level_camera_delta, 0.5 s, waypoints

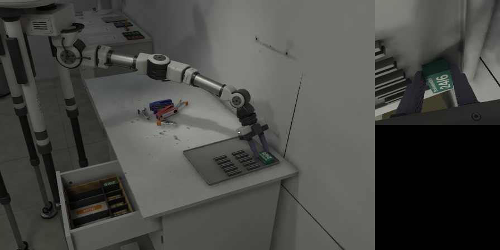R 284 770 1112, 38 84 -37, 87 -19 45, 36. Base. Camera 942, 0 50 86, 100 0 0

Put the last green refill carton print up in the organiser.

R452455493504534501496 B500500500
